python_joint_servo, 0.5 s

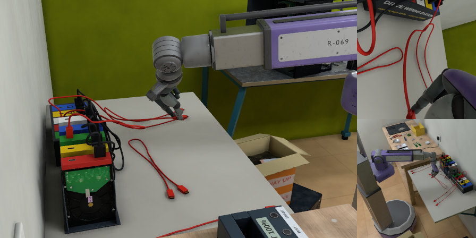R joints 35 83 91 -35 -86 43, 436 -397 129, -49 17 -85, 6 -97 -22, 0, tips 15 37 122, 16 62 122, 7 32 72, -8 29 65, -17 31 57. Torso joints 705. Base. Camera 1020 436 604, -52 -74 -43, -82 57 2
arm.servo_j([0.608, 1.443, 0.091, -0.617, -1.501, 0.746])
arm.gripper.move(0.000)
arm.move_thumb(0.015, 0.037, 0.122)
arm.move_index(0.016, 0.062, 0.122)
arm.move_middle(0.007, 0.032, 0.072)
arm.move_ring(-0.008, 0.029, 0.065)
arm.move_little(-0.017, 0.031, 0.057)
torso.move(0.705)
base.move(0.000, 0.000, 0.000)

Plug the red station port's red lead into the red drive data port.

arm.servo_j([0.660, 1.617, 0.030, -0.093, -1.223, 0.308])
arm.move_thumb(0.017, 0.055, 0.114)
arm.move_index(0.019, 0.045, 0.117)
arm.move_middle(0.007, 0.032, 0.071)
arm.move_ring(-0.008, 0.029, 0.062)
arm.move_little(-0.016, 0.031, 0.058)
